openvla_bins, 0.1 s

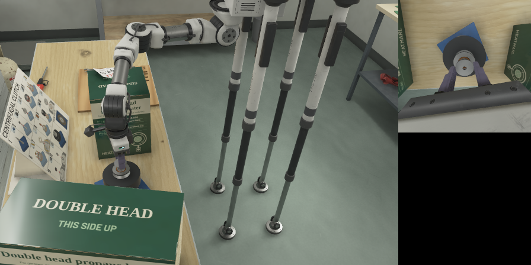R -264 94 1234, -6 76 64, -38 -61 69, 41. Base. Camera 1035, 6 -77 -64

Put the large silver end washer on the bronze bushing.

128 130 129 128 128 128 69 128 128 128
